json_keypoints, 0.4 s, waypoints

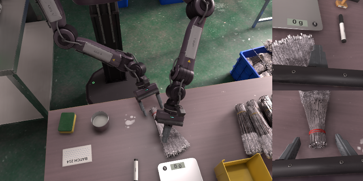R 499 165 22, 76 23 -61, 29 -96 1, 80. L 667 177 63, 70 -33 -63, -20 -94 27, 0. Camera 952 25 931, -54 7 -84, 17 99 -2
{"right": {"points": [408.2, 138.3, 95.0, 484.9, 213.3, 21.5, 513.8, 117.6, 22.1]}, "left": {"points": [582.7, 216.9, 138.0, 665.0, 167.4, 65.3, 669.1, 186.2, 59.9]}}

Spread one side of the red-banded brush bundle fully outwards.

{"right": {"points": [408.8, 137.7, 94.2, 491.2, 193.5, 20.9, 508.6, 136.1, 21.2]}, "left": {"points": [583.0, 217.4, 131.9, 664.9, 167.1, 59.3, 669.3, 186.2, 53.9]}}
